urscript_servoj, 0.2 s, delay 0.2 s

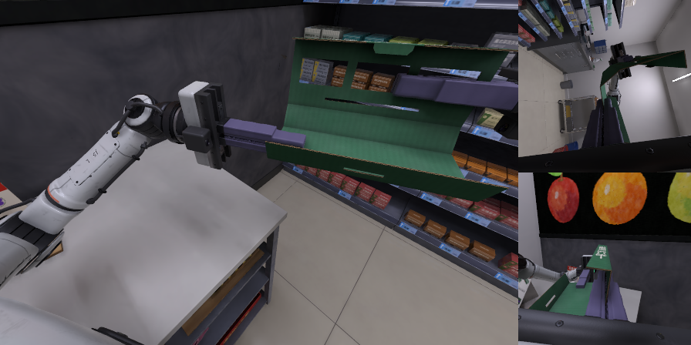R joints 96 59 -86 99 -3 50 -72, 464 -62 427, 0 100 0, 99 0 -13, 1. L joints 34 48 -20 116 -48 57 38, 397 57 353, 0 -100 0, -1 0 100, 1. Torso joints 402. Base. Head 19 42. Camera 149 27 518, 70 24 -67, 33 -95 0
servoj([1.6691, 1.0344, -1.5046, 1.7330, -0.0495, 0.8709, -1.2492]) # right
rq_move(253) # right
servoj([0.6018, 0.8318, -0.3560, 2.0298, -0.8416, 1.0031, 0.6653]) # left
rq_move(254) # left
set_torso([0.402])
set_base([0.000, 0.000, 0.0000])
set_head([0.3326, 0.7313])

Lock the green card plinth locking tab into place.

servoj([1.6407, 1.0540, -1.4717, 1.7682, -0.0746, 0.8655, -1.5130]) # right
rq_move(255) # right
servoj([0.6654, 0.8567, -0.4233, 1.9950, -0.7955, 0.9798, 0.8861]) # left
set_torso([0.401])
set_base([0.000, 0.000, 0.0001])
